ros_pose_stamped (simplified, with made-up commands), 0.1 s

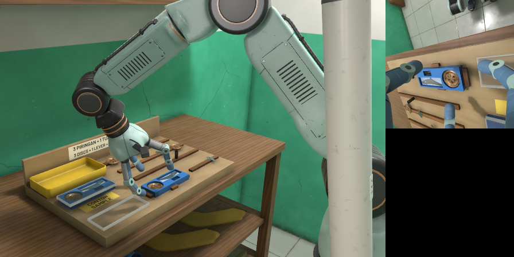R 404 91 95, -19 -47 -86, 66 58 -47, 88, tips 0 -51 147, 46 26 147, -46 26 147. Base. Camera -170 662 515, 58 -74 -35, -78 -63 3
pose: {position: {x: 0.4044, y: 0.0914, z: 0.0948}, orientation: {x: 0.372, y: 0.890, z: -0.263, w: 0.004}}
gripper: {position: 0.0885}
thumb: {thumb_x: 0.0000, thumb_y: -0.0514, thumb_z: 0.1465}
index: {index_x: 0.0456, index_y: 0.0265, index_z: 0.1469}
middle: {middle_x: -0.0456, middle_y: 0.0262, middle_z: 0.1470}
base: {forward: 0.0000, left: 0.0000, turn_left: 0.000}

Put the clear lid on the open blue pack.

pose: {position: {x: 0.4086, y: 0.1134, z: 0.0947}, orientation: {x: 0.459, y: 0.865, z: -0.203, w: 0.004}}
gripper: {position: 0.0902}
thumb: {thumb_x: 0.0000, thumb_y: -0.0534, thumb_z: 0.1466}
index: {index_x: 0.0457, index_y: 0.0266, index_z: 0.1471}
middle: {middle_x: -0.0459, middle_y: 0.0263, middle_z: 0.1470}
base: {forward: -0.0002, left: 0.0000, turn_left: 0.000}
